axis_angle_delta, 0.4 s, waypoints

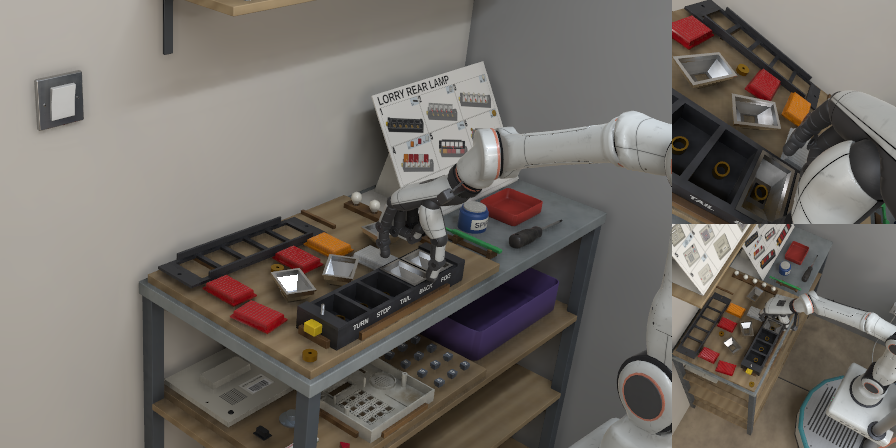R 604 -11 86, 1 1 -100, 100 8 1, 59, tips 22 11 177, 22 122 178, 9 62 105, -14 57 94, -30 55 84. Camera -462 1258 969, 63 -63 -45, -68 -73 7

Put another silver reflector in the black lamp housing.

position: 3.0 -2.1 2.1; rotation: -0.18 0.00 -0.98 2.0; gripper: 4.5; thumb: 0.0 0.8 0.0; index: 0.0 -0.9 0.0; middle: 0.0 0.0 0.0; ring: 0.0 0.0 0.0; little: 0.0 0.0 0.0
